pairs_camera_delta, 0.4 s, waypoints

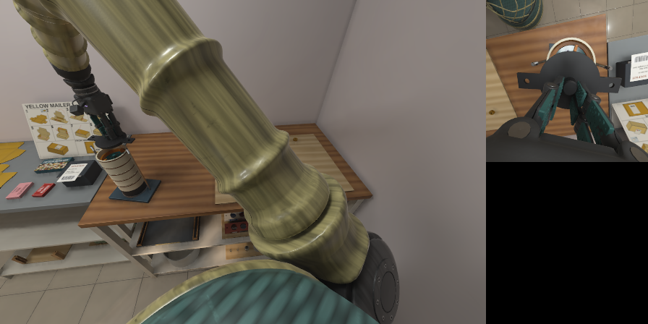R -498 -113 667, 0 73 68, -94 -24 26, 23. Base. Head -44 43. Camera 677, 0 -73 -68

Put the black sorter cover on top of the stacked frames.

position x=-4 y=+1 z=+0 rotation rx=+0.0 ry=-0.3 rz=+0.2 grip=-22 | base forward=+0 left=+0 turn_left=+0.0
